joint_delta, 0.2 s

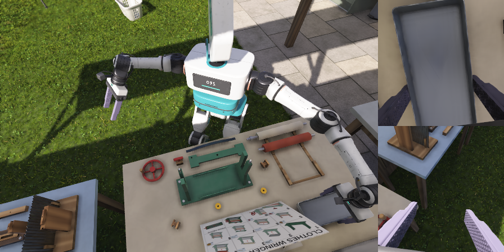R joints 102 67 -63 114 -109 112 66, 482 -402 334, 53 -31 -79, -50 -86 0, 89. L joints 83 70 -82 39 -93 89 -82, 420 699 56, 0 0 -100, -78 -63 0, 109. Torso joints 271. Base. Camera 790 245 1017, -46 -30 -84, -42 90 -9

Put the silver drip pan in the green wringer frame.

R500501500500500499500500 L581499509502452575500490 B500500500
